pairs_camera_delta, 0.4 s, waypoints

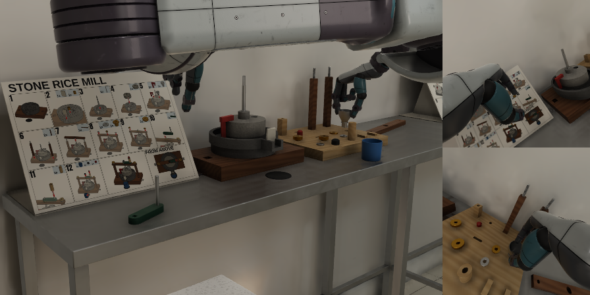R 405 -121 1776, -16 97 20, -68 -25 69, 20, tips 21 29 153, 22 86 155, 9 54 80. L -91 -117 1233, -11 78 62, 41 60 -68, 26, tips 22 -26 153, 22 -91 155, 9 -54 93. Base. Camera 419, 0 -97 -25

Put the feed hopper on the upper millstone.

R: position x=-74 y=-13 z=-65 rotation rx=+0.0 ry=+0.9 rz=+0.0 grip=-15 thumb thumb_x=+1 thumb_y=+18 thumb_z=-4 index index_x=+2 index_y=-18 index_z=-4 middle middle_x=+0 middle_y=+1 middle_z=-2 | L: position x=+0 y=+0 z=+0 grip=-1 thumb thumb_x=+0 thumb_y=+0 thumb_z=+0 index index_x=+0 index_y=+0 index_z=+0 middle middle_x=+0 middle_y=+0 middle_z=+0 | base forward=+0 left=+0 turn_left=+0.0
